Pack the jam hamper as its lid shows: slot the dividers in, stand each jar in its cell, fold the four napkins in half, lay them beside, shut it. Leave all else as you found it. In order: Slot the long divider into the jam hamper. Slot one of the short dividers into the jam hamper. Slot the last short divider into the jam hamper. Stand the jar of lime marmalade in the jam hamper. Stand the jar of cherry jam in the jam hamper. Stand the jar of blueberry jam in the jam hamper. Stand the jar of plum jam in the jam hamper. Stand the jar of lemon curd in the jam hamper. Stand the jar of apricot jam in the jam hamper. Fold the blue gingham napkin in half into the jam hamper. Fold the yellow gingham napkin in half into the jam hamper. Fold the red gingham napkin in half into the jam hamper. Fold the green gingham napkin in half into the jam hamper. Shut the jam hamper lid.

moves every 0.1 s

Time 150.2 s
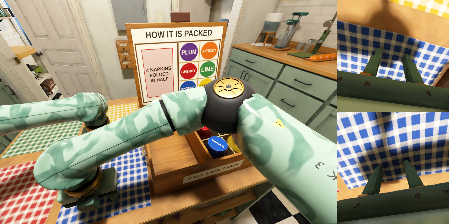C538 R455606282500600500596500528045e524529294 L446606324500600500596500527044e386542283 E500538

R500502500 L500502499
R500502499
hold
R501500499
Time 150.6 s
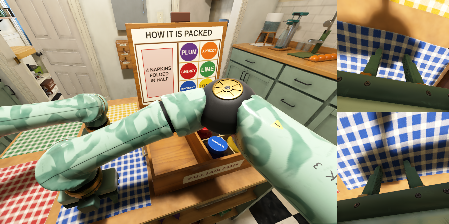C538 R455607282500600500596500528045e523529294 L446607324500600500596500527044e386542283 E500538

hold
hold
R500501500 L500500500
R500502500 L500501500
hold
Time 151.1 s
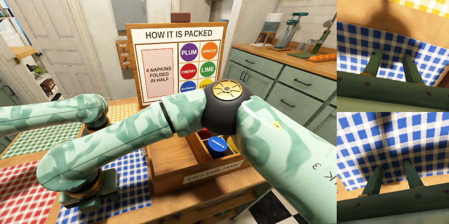C538 R455608282500600500596500528045e523530294 L446607324500600500596500527044e386542283 E500538

hold
hold
R500502499e500505501 L501501499
R500503499e500506501 L501502499
Re500505501
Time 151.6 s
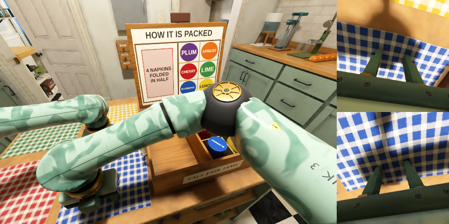C538 R455608283500600500596500528045e524531294 L446608324500600500596500527044e386543283 E500538

hold
L500501500
hold
R500503499500500500494 L500501500500500500496
hold
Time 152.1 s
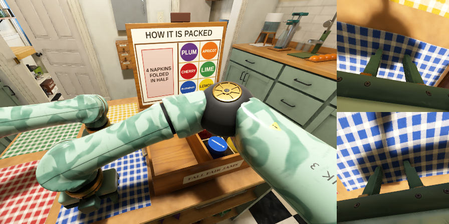C538 R455608282500600500596500528040e524531295 L446607324500600500596500527041e386543283 E500538

R500502500500500500494 L499501500500500500494
hold
hold
R500502500500500500495 L500501500500500501495
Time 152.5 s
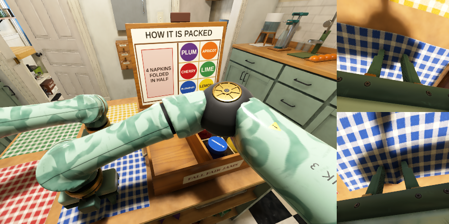C538 R455608282500600500596500528035e524531295 L446607324500600500596500527035e386543283 E500538

hold
hold
hold
R500502500500500500495 L499501499500500500496
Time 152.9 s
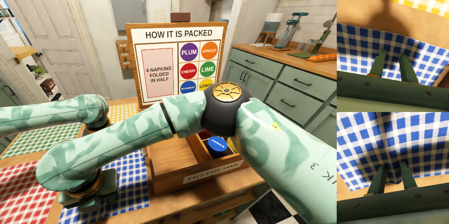C538 R455608282500600500596500528031e524531295 L446607324500600500596500527030e386542283 E500538

hold
hold
hold
R500502500501500500495 L499501500500500500495
hold
